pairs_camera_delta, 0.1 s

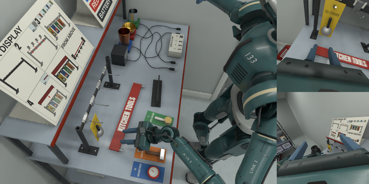R 159 -336 713, -75 57 -33, -66 -61 44, 110. L -59 192 915, -86 15 50, 18 -81 56, 37. Base. Camera 954, 0 -58 -81

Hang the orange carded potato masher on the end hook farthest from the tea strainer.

R: position x=+0 y=+0 z=+0 | L: position x=+19 y=+9 z=+3 rotation rx=-2.0 ry=+7.3 rz=-5.2 | base forward=+0 left=+0 turn_left=+0.0
